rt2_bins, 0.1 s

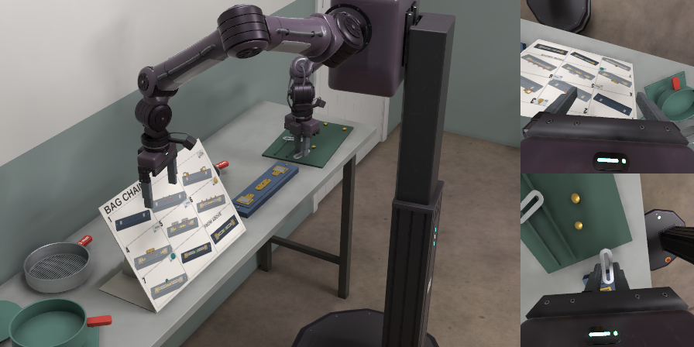R 318 -247 62, 0 0 -100, -94 34 0, 21. L 434 462 288, 0 0 -100, 0 100 0, 110. Base. Camera -409 1855 1259, 33 -80 -50, -93 -38 -2

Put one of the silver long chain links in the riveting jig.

0 133 145 128 128 128 131 255 128 128 128 128 128 128 0 128 128 128
